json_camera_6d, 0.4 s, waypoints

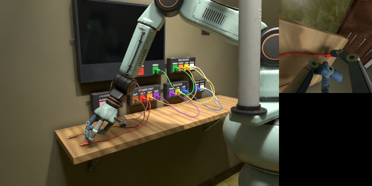R -184 179 811, -50 86 -7, -75 -47 -47, 34, tips 0 28 102, 20 11 146, -20 11 146. Base. Camera 1171, -1 -98 -22
{"arm": {"position": [-0.184, 0.179, 0.811], "rotation": [0.442, 0.181, -0.878, -0.746, -0.469, -0.473], "gripper": 0.034, "thumb": [0.000, 0.028, 0.102], "index": [0.020, 0.011, 0.146], "middle": [-0.020, 0.011, 0.146]}, "base": [0.000, 0.000, 0.000]}

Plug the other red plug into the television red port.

{"arm": {"position": [-0.184, 0.194, 0.814], "rotation": [0.442, 0.182, -0.879, -0.746, -0.469, -0.472], "gripper": 0.034, "thumb": [0.000, 0.029, 0.102], "index": [0.020, 0.010, 0.146], "middle": [-0.021, 0.011, 0.146]}, "base": [0.000, 0.000, 0.000]}
